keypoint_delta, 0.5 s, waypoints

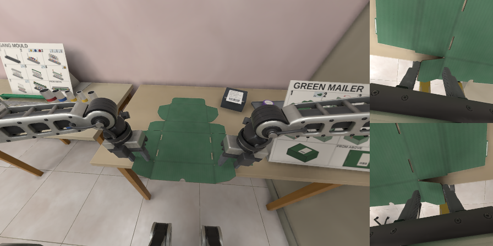R 151 401 197, -17 99 1, 98 17 -7, 47. L -161 401 219, 17 99 -1, 98 -17 -6, 47. Base. Head 3 46. Camera 453, 0 72 70, 100 0 0

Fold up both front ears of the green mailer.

R526515497495496500486499501 L475515501504497499514501498 B500500500
